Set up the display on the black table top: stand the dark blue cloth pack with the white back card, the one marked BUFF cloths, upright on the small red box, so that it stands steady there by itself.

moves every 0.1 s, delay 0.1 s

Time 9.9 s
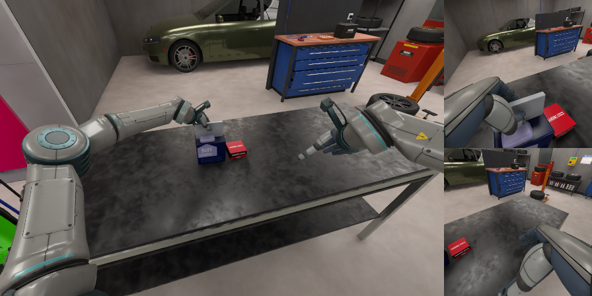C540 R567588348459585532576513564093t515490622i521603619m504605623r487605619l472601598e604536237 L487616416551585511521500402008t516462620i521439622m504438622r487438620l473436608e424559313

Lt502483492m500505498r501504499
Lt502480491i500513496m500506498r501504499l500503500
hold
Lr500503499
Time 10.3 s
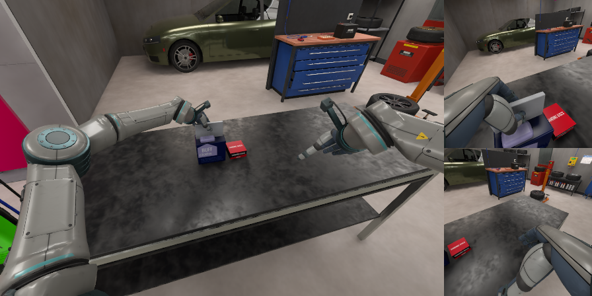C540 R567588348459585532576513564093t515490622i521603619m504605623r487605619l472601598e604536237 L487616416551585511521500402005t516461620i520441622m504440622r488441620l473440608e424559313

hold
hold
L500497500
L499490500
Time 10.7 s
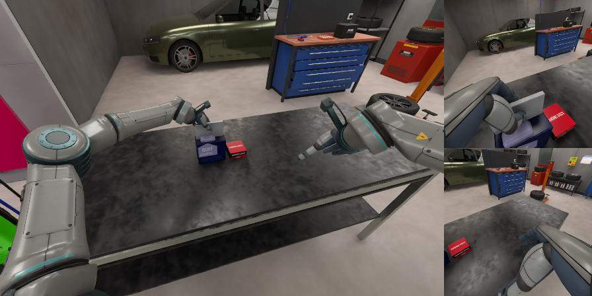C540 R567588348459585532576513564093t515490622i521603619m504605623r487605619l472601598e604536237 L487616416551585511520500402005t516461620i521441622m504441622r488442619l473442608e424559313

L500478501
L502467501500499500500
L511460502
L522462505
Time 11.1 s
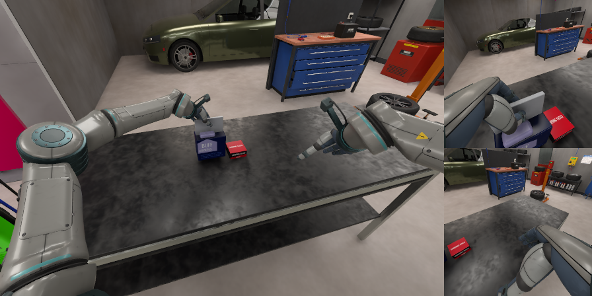C541 R567588348459585532576513564093t515490622i521603619m504605623r487605619l472601598e604536237 L487610416551585511521500402005t516461620i521441622m504441622r488442619l473442608e424557311

L536474509
L544490512
L546499513500499500500
L542502512
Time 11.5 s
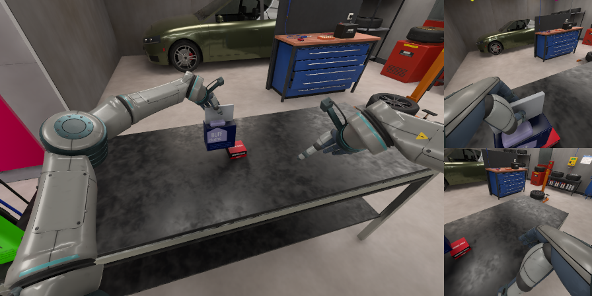C540 R567588348459585532576513564093t515490622i521603619m504605623r487605619l472601598e604536237 L498597419551586511521500402005t516461620i521441622m504441622r488442619l473442608e437554315

L534503508
L526504506
L515505504
L508505503
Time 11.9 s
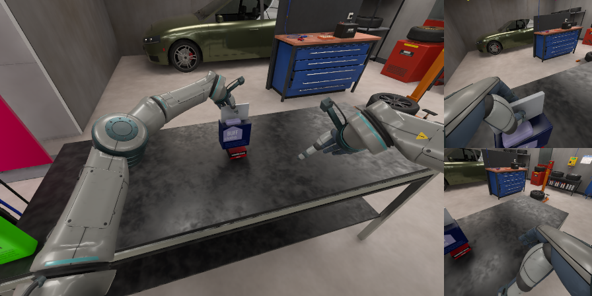C541 R567588348459585532576513564093t515490622i521603619m504605623r487605619l472601598e604536237 L515598424550586511522500402004t516461620i521441622m504441622r488442619l473442608e453557319

L502502501
hold
hold
L500499500
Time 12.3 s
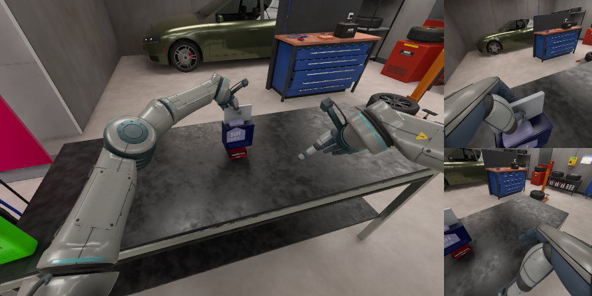C541 R567588348459585532576513564093t515490622i521603619m504605623r487605619l472601598e604536237 L518600425550586512522500403005t516461620i521441622m504441622r488442619l473442608e455559319

hold
hold
L499501500
L499504500
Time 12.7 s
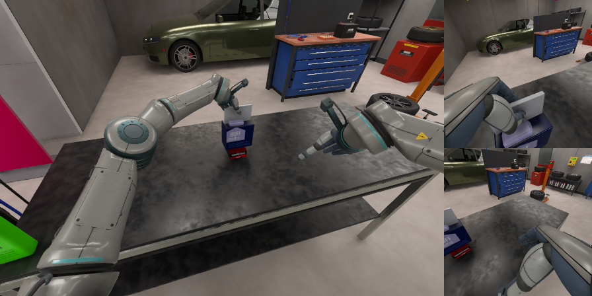C541 R567588348459585532576513564093t515490622i521603619m504605623r487605619l472601598e604536237 L518600425550586512522500403004t516461620i521441622m504441622r488442619l473442608e455559319

L499508500
L500510500
L500509500
L500507500
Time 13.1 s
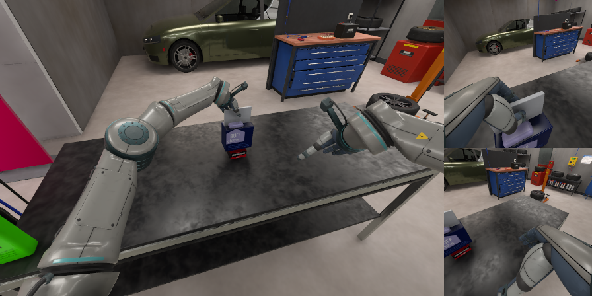C541 R567588348459585532576513564093t515490622i521603619m504605623r487605619l472601598e604536237 L518604425550586512522500403005t516461620i521441622m504441622r488442619l473442608e455560319

L499505499t501482492m500506498
L499503499
hold
hold
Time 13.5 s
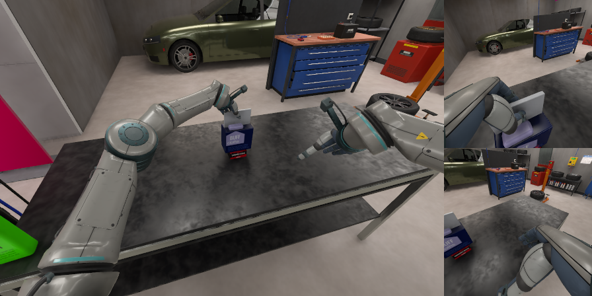C540 R567588348459585532576513564093t515490622i521603619m504605623r487605619l472601598e604536237 L517606425551585512522501403004t516461620i521441622m504441622r488442619l473442608e455561320

hold
Lt500490496i500507498m500503499r500501500
L500501500t500499500i500499500m500499500r500499500
L499499500t500502500i500498500m500498500r500498500l500498500
L497497500t500504500i500496501m500496500r500496500l500495500
L495492499t499511500i500490501m500489500r500489500l500489500
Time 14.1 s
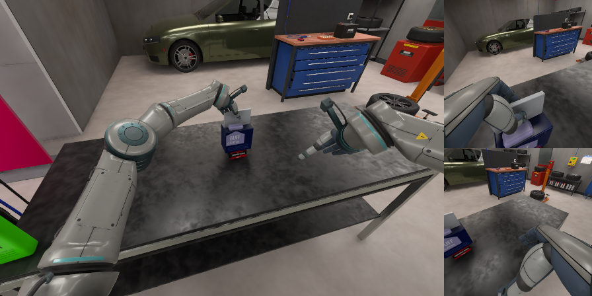C540 R567588348459585532576513564093t515490622i521603619m504605623r487605619l472601598e604536237 L517605425550586512522500403009t516463621i521439622m504439622r488440619l473441608e454561320

L493487497t499525500i500479500m500478500r500482500l499478499
L490481496501499500500t499532502i500470499m500473501r500474501l499469494
L487477495502497501500t500536501i500469496m500468500r500465500l499472493
L485472493502495501500t500526500i500478495m500477500l500482494
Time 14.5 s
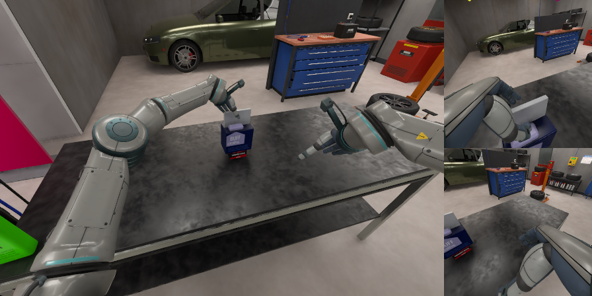C541 R567588348459585532576513564093t515490622i521603619m504605623r487605619l472601598e604536237 L514599424550586513524501403061t515490622i521413623m504415623r488417621l472414605e451557319

L484469491502494501500m500485499l501492496
L484467490502494501500r500495499l500494497e486474487
L486468489502494501500
L490477491501496501500
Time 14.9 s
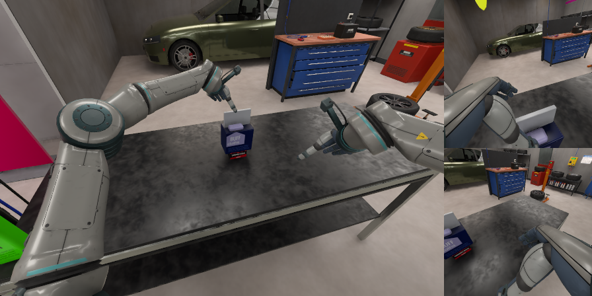C541 R567589348458585532576513564093t515490622i521603619m504605623r487605619l472601598e604536237 L508587421548586520531504405093t515510622i521397619m504396623r487395620l472401600e444548314

L494486494501498500500
L498494498500499500500
hold
hold
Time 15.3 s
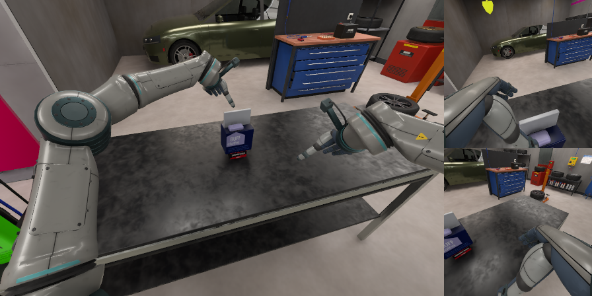C540 R567589348459585532576513564093t515490622i521603619m504605623r487605619l472601598e604536237 L504580418547585523535506407093t515510622i521397619m504395623r487395620l472399599e441543311

hold
hold
hold
hold
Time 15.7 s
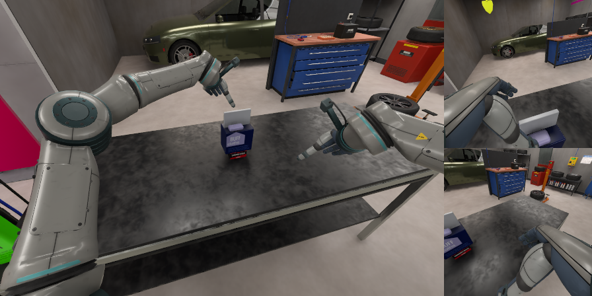C540 R567589348459585532576513564093t515490622i521603619m504605623r487605619l472601598e604536237 L505580418547585523535506407093t515510622i521397619m504395623r487395620l472399599e442543312

hold
hold
hold
hold
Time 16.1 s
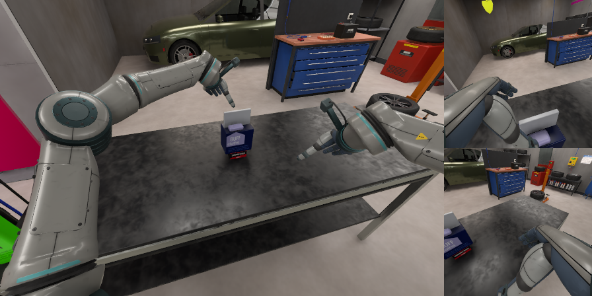C540 R567589348459585532576513564093t515490622i521603619m504605623r487605619l472601598e604536237 L505580418547585523535506407093t515510622i521397619m504395623r487395620l472399599e442543312

done
